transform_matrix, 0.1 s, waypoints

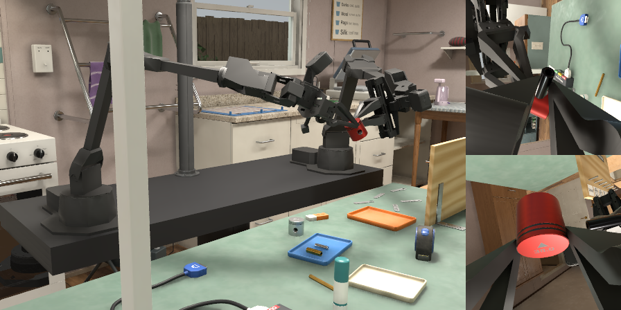R 512 -42 293, 47 79 -39, -87 50 -4, 37. L 481 27 287, -3 -96 -28, 18 27 -95, 9. Camera 1182 -918 429, -76 62 -19, 63 78 0
right matrix: -0.170 -0.865 0.472 0.512 -0.358 0.500 0.788 -0.042 -0.918 -0.035 -0.395 0.293; gripper: 0.037
left matrix: -0.983 0.182 -0.028 0.481 0.076 0.266 -0.961 0.027 -0.168 -0.947 -0.276 0.287; gripper: 0.009

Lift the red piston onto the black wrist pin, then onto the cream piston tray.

right matrix: -0.169 -0.865 0.472 0.511 -0.359 0.500 0.788 -0.042 -0.918 -0.036 -0.396 0.292; gripper: 0.027
left matrix: -0.984 0.171 -0.040 0.475 0.086 0.269 -0.959 0.015 -0.153 -0.948 -0.280 0.280; gripper: 0.004
